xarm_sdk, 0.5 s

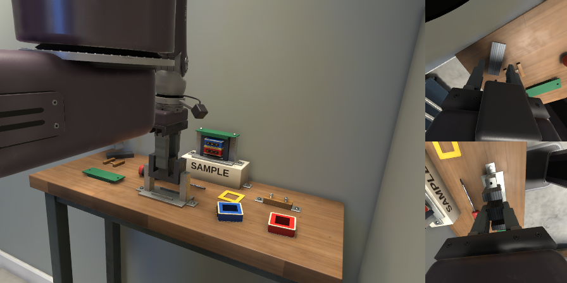R 396 -44 95, 0 1 -100, -100 0 0, 32. L 546 248 50, 11 -6 -99, -61 -79 -2, 50. Base. Camera -141 -394 323, 88 39 -27, 42 -90 7
right.set_servo_cartesian([395.7, -43.7, 94.8, 179.8, 0.5, -90.1])
right.set_gripper_position(288)
left.set_servo_cartesian([546.4, 248.0, 49.8, -178.9, -7.5, -38.1])
left.set_gripper_position(452)
base.move(0.0, 0.0, 0.0)

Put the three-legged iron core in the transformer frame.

right.set_servo_cartesian([395.3, -43.2, 55.1, 179.9, 0.1, -90.2])
right.set_gripper_position(2)
left.set_servo_cartesian([546.2, 248.6, 49.7, -178.9, -7.5, -38.1])
base.move(-0.2, 0.0, 0.0)
